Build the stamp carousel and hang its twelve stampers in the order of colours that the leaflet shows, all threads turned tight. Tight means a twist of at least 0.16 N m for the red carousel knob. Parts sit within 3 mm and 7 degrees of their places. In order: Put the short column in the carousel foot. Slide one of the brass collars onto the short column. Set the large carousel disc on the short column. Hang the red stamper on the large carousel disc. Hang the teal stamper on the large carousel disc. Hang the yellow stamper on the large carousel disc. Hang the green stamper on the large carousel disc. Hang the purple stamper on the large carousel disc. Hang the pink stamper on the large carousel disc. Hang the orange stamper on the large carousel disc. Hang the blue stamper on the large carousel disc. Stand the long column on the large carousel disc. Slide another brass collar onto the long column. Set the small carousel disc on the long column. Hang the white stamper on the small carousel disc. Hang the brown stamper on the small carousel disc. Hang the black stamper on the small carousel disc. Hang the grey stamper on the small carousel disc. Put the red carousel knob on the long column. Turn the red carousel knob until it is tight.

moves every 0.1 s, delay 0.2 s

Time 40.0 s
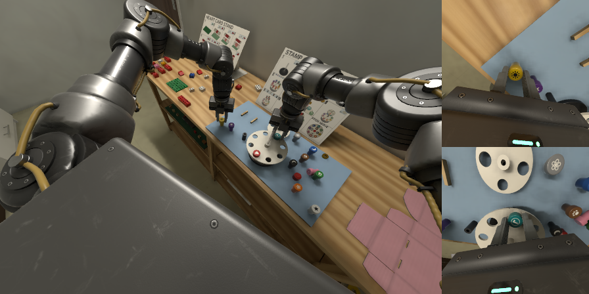C555 R566627356500600500591500458035e582537299 L505635389500600500599500484029e455534370

hold
R501487500 L500487500
R504477498501500500500 L500473499
R520479489504500498500 L502455497e495469495
R537492477507500497503 L505447491500501500500
R550502471509500496500 L515448481
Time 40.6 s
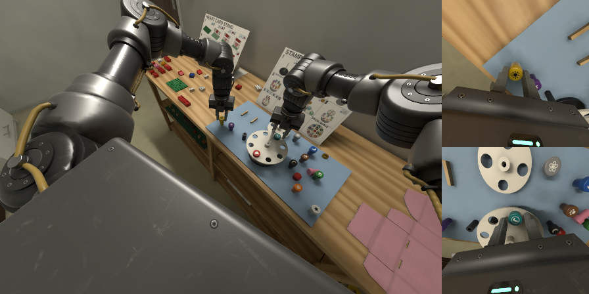C555 R567623356500600500591500458037e583534298 L505631389500600500599500484029e454532369

R553505470510500496504e563490469 L523459468500502501500
R552507470509500496500 L529475458500502501500
R551507470509500496500 L531489453500503500500
R550507471509500496500 L534498450499503500500
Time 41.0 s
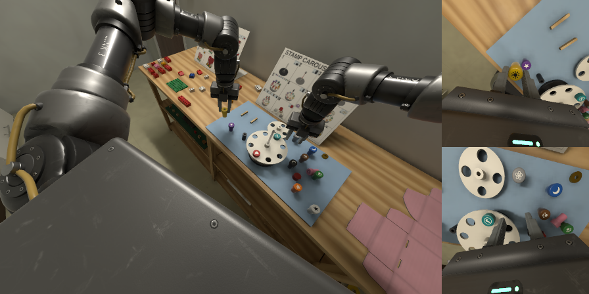C555 R583622347505599511591500458041e605529290 L509613383501600500598500483029e454520367

R552507471509500496500 L535501449499503500500e536497494
R552508470509500496503 L536503449e540497492
R550507471509500496500 L535503449500502500500
R542505475508500496500 L534502449500503500500
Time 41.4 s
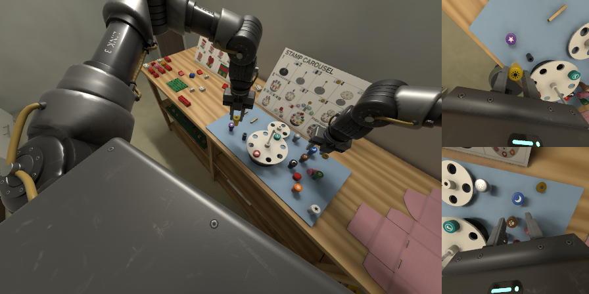C555 R602624336510597523591500458041e626528276 L522610364500600500598500479029e465517365

R533504481506500497500 L535502450500503500500
R519503489 L539503455499503500500
R508502496501500499500 L545504461499503500500
L552505472e551504475
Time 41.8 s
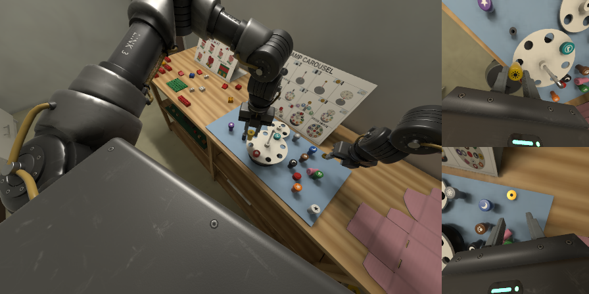C555 R619626327515593533591500458044e639530261 L535611345500600501597500476029e482517361

L555506482500502499500
L549506490500502499500
R500500500 L538504495500502499500
L522503499
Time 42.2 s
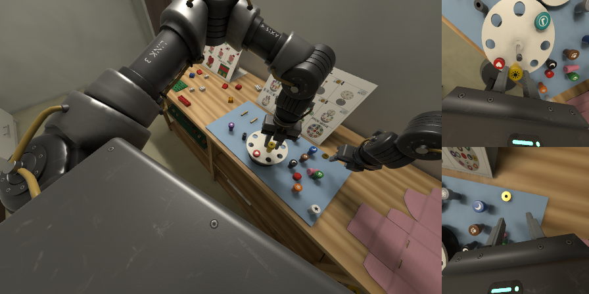C555 R621627326516593534591500459044e641531259 L554613333500600500596500473029e502519352

hold
hold
L499500500
hold
